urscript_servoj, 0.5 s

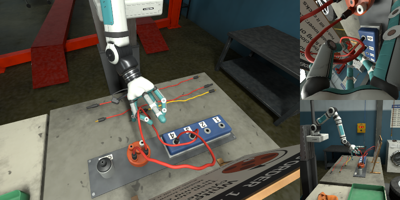R joints 12 47 117 -42 -37 -76, 666 -29 213, 72 25 -65, -33 94 0, 32, tips 0 -24 147, 113 -36 129, 14 19 146, -14 20 147, -109 -35 133. Torso joints 894. Base. Camera 930 -163 637, -61 26 -75, 36 93 2
servoj([0.2160, 0.8169, 2.0413, -0.7409, -0.6379, -1.3205])
rq_move(204)
set_thumb([0.000, -0.024, 0.147])
set_index([0.113, -0.036, 0.129])
set_middle([0.014, 0.019, 0.146])
set_ring([-0.014, 0.020, 0.147])
set_little([-0.109, -0.035, 0.133])
set_torso([0.894])
set_base([0.000, 0.000, 0.0000])

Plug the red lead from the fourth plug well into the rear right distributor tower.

servoj([0.2583, 0.6967, 2.2482, -0.7786, -0.5491, -1.3565])
set_thumb([0.000, -0.023, 0.147])
set_index([0.112, -0.036, 0.130])
set_middle([0.013, 0.019, 0.146])
set_ring([-0.014, 0.019, 0.147])
set_little([-0.113, -0.036, 0.129])
